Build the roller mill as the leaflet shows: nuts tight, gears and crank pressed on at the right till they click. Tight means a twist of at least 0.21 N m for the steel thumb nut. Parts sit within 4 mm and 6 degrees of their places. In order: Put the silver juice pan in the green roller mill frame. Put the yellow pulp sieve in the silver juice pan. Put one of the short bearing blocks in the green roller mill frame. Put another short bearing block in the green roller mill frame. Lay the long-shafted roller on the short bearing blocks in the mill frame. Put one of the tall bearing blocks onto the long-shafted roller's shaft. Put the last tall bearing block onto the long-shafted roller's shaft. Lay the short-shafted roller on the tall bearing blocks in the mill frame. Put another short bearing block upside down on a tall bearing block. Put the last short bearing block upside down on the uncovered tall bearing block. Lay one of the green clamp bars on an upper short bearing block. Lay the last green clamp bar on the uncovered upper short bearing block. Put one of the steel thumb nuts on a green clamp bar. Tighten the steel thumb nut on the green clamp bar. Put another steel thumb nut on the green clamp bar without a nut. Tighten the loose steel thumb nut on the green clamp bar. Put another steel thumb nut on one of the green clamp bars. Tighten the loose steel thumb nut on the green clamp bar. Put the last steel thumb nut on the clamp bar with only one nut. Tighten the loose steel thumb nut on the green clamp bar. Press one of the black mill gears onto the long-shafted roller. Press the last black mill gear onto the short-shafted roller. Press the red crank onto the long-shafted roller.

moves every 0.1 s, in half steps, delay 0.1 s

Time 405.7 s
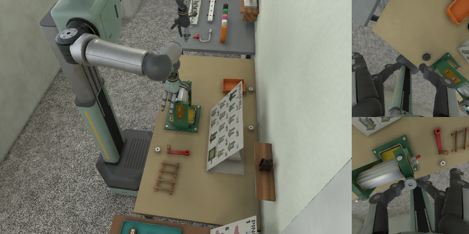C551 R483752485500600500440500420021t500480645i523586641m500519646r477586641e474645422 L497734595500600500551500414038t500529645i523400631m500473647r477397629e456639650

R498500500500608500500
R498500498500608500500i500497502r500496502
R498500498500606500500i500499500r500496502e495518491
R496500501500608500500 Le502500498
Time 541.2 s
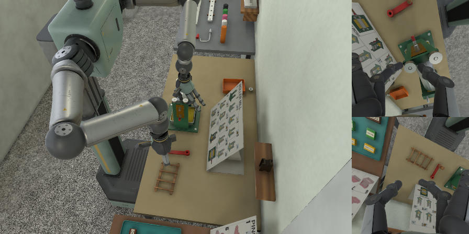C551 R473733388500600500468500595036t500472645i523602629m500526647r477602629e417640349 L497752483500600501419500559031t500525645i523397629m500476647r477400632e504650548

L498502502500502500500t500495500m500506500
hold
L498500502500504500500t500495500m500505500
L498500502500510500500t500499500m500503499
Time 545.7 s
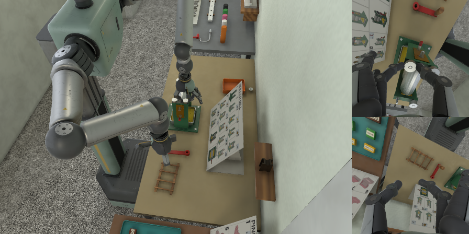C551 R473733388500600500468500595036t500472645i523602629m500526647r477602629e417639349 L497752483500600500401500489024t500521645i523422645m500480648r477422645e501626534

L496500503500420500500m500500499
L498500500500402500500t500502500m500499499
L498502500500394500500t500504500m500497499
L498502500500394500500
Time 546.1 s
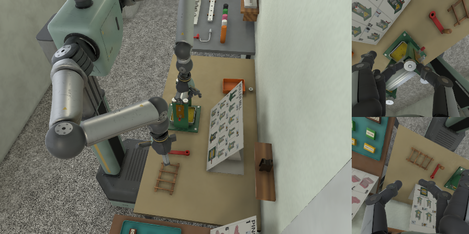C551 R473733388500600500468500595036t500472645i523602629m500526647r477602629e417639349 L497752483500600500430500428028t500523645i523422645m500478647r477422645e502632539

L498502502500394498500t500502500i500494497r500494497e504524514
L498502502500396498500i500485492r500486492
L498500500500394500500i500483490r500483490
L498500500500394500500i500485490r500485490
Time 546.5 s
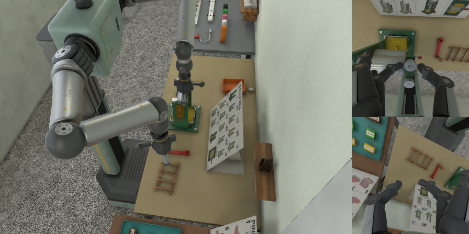C551 R473733388500600500468500595036t500472645i523602629m500526647r477602629e417640349 L497752483500600500503500400031t500525645i523409638m500476646r477411639e504638543

L498502502500394500500i500489492r500488491
L498502502500394500500i500493494
L498502500500396498500i500496496r500495496e502524510
L498502500500394498500
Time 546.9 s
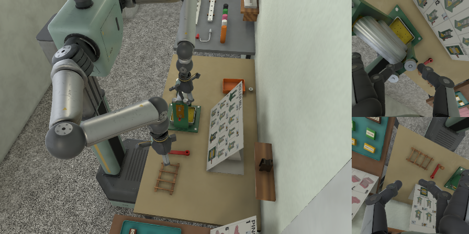C551 R473733388500600500468500595036t500472645i523602629m500526647r477602629e417640349 L497752483500600500573500432031t500525645i523399631m500476646r477399630e504644546

L496502501500394500500r500499499
L498502502500394500500i500499499
L498500502500396500500e499520508
L498500500500396500500r500498498
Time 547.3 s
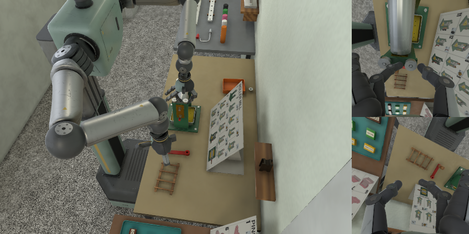C551 R473733388500600500468500595036t500472645i523602629m500526647r477602629e417639349 L497752483500600500600500506031t500525645i523398629m500476646r477400631e504650549

L498502500500394500500e500500500
L498502502500394500500e501496494
L498500500500394500500e500502500
L496500503500396500500e500496500
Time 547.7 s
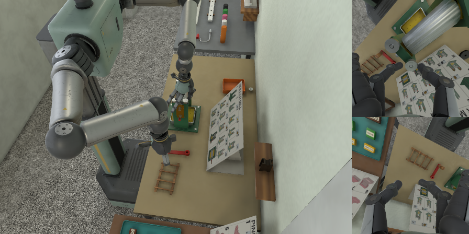C551 R473733388500600500468500595036t500472645i523602629m500526647r477602629e417640349 L497752483500600500566500576032t500525645i523398629m500476646r477400632e504651549

L498500502500394500500
L498502502500394500500e500496498
L498502502500394500500e501494494
L498500500500394498500e500502500
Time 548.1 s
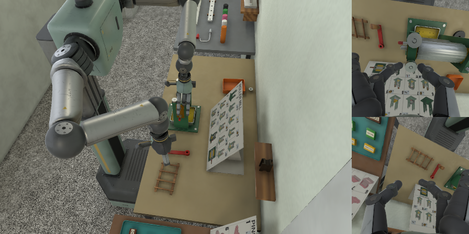C551 R474733388500600500468500595036t500472645i523602629m500526647r477602629e417639349 L498751483501600500492500600032t500525645i523398629m500476646r477400631e504650548

L496502503500394500500e500498500
L498500502500394500500
L498504502500400500500e499516506
L498502502500440500500
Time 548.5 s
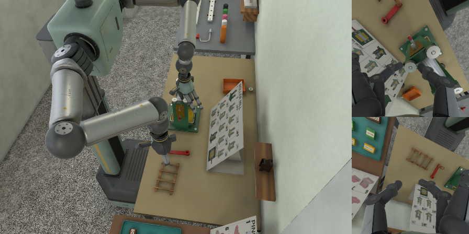C551 R473733388500600500468500595036t500472645i523602629m500526647r477602629e417639349 L497752483500600501423500564032t500525645i523398629m500476646r477400631e504652549

L498500502500480500500
hold
hold
Lt500499500m500501500
L498502500500502498500t500496500m500505500
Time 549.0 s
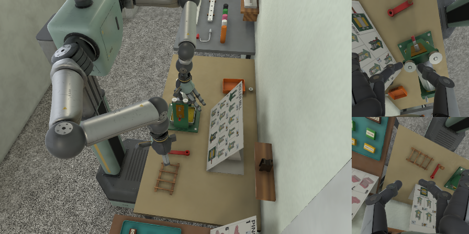C551 R473733388500600500468500595036t500472645i523602629m500526647r477602629e417639349 L497752483500600501418500557031t500525645i523398629m500476646r477400631e504653549

L498502500500504498500
L498500502500510500500t500496500m500505500
L498500502500546500500t500496500m500505500
L498502502500584500500t500496500m500500499e501476496
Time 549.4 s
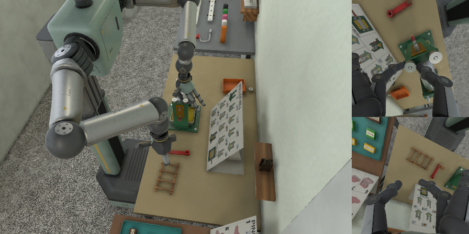C551 R473733388500600500468500595036t500472645i523602629m500526647r477602629e417639349 L497752483501600501428500570024t500521645i523398629m500480647r477400631e504652548

L498502502500602500500t500491497i500501501m500515494r500499499
L498502502500608500500t500481492i500503503m500530486r500502501
L500500502500608500500t500473487i500505504m500540477r500505504e500468490
L500500502500610500500i500506505m500538478r500506505
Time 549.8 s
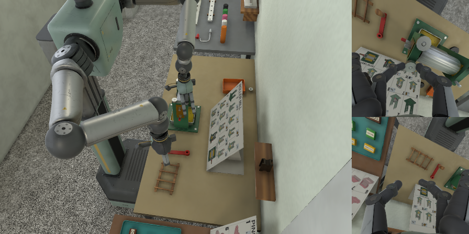C551 R473733388500600500468500595036t500472645i523602629m500526647r477602629e417639349 L497752483501600500499500600020t500520645i523400631m500483646r477404635e504646546

L500500502500610500500t500473487i500506505m500538478r500505503
L500500500500610500500i500506505r500503502
L500500500500608500500i500507505r500502502e498468484
L500500500500608500500i500507504r500506503
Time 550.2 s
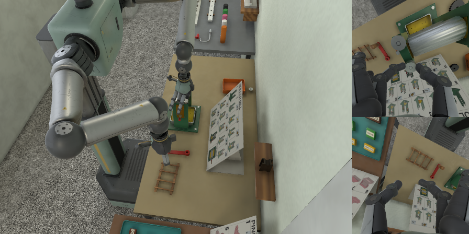C551 R473733388500600500468500595036t500472645i523602629m500526647r477602629e417639349 L497752483501600500574499568019t500520644i523407637m500483646r477409639e504640544

L500500500500608500500i500507504r500504502
L500500498500610500500i500507504r500501500e495468483
L498500498500610500500i500507504
L498500498500608500500i500507504
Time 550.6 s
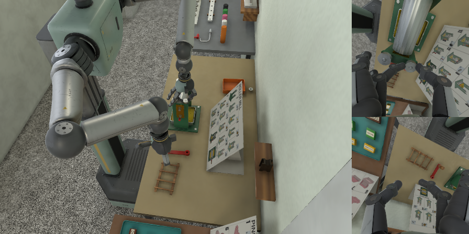C551 R473733388500600500468500595036t500472645i523602629m500526647r477602629e417639349 L497752483501600500600499492019t500520644i523416642m500483646r477417644e503633540

L498498498500610502500i500507503e490464477
L496498499500610502500e494478485
L496500499498610500500e497492494
L496500499498602500500e500496500
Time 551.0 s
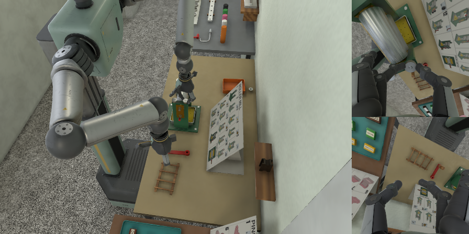C551 R473733388500600500468500595036t500472645i523602629m500526647r477602629e417640349 L498752483500600500562500421020t500520644i523423645m500483646r477417644e502629537

L494498499500564500500
L494500499500524500500
L492500499
hold
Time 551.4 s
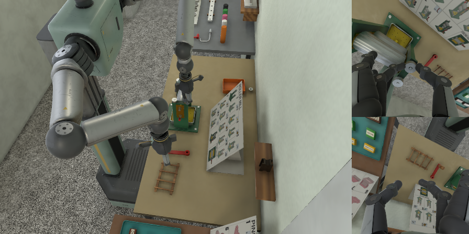C551 R474733388500600500468500595036t500472645i523602629m500526647r477602629e417639349 L499752483501600500537500407019t500519644i523423645m500483646r477417644e502628537

L490500498498508502500
L490500498500542502500e503504506
L488500498500574502500e500502500
L486500498500556502500
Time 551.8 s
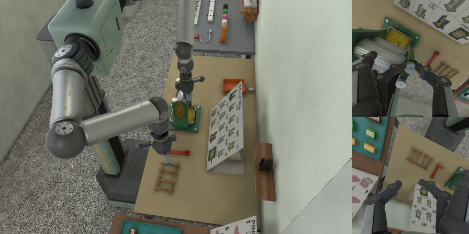C551 R474733388500600500468500595036t500472645i523602629m500526647r477602629e417640349 L499752483501600500509500400017t500519644i523423645m500484645r477417644e502629537

L482500501498522502500
L482500501
hold
L496500503500500500500
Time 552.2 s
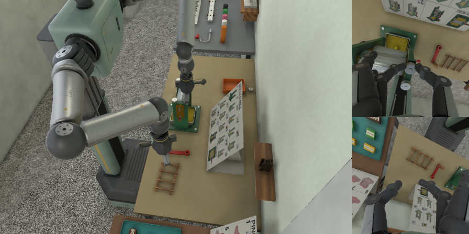C551 R474733388500600500468500595036t500472645i523602629m500526647r477602629e417640348 L499752483501600500501500400017t500519644i523423645m500485645r477417644e501628537

Lt500474487m500536480
hold
hold
L498502502500500500500
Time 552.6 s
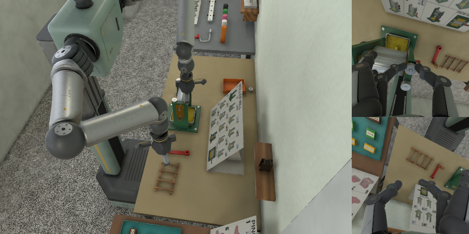C551 R473733388500600500468500595036t500472645i523602629m500526647r477602629e417640349 L500752483501600500501500400016t500518644i523423645m500485645r477417644e501628537

hold
Lt500474486
Lt500477488m500526484
Lt500482491m500526483
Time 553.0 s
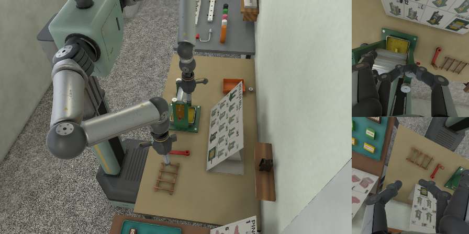C551 R474733388500600500468500595036t500472645i523602629m500526647r477602629e417640349 L502752483502600500501500400000t500508640i523423645m500497641r477417644e501628537

hold
Lt500485493i500498499m500523486r500495497
Lt500497498i500489495m500508495r500490493
Lt500512503i500484492m500487503r500484489
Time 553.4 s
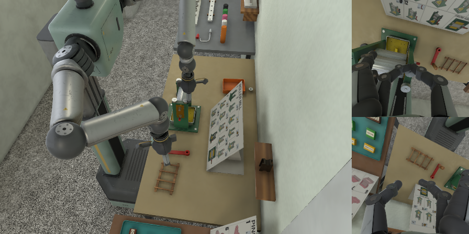C551 R474733388500600500468500595036t500472645i523602629m500526647r477602629e417640349 L502751483503600500501500400000t500508641i523420644m500496642r477414642e501628537

Lt500519504i500481488m500478505r500488491
Lt500519504i500486490r500491493
Lt500515503i500489491m500477506r500495496
Lt500506501i500494495m500475506r500495496
